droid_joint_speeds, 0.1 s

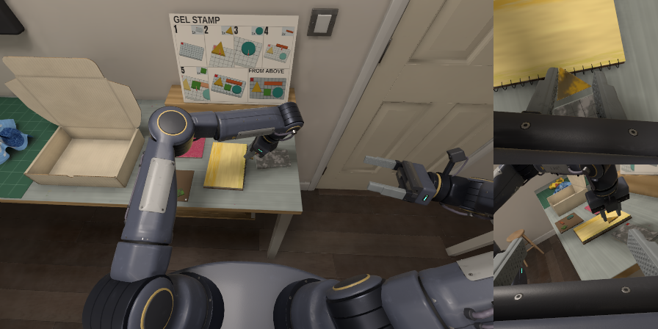R joints 66 26 20 105 47 90 58, 373 -298 210, 29 95 -7, 90 -30 -33, 110. L joints -7 77 50 68 91 -102 138, 548 16 60, 15 48 -86, 95 -30 -1, 37. Torso joints 478. Base. Camera 46 2 682, 58 3 -81, 5 -100 0

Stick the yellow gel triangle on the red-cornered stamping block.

[0.00, -0.04, 0.01, 0.00, 0.01, 0.02, 0.03, 0.00, -0.44, 0.17, -0.42, -0.86, 0.55, -0.08, 0.20, 0.68, -0.014, 0.000, 0.000, 0.00]
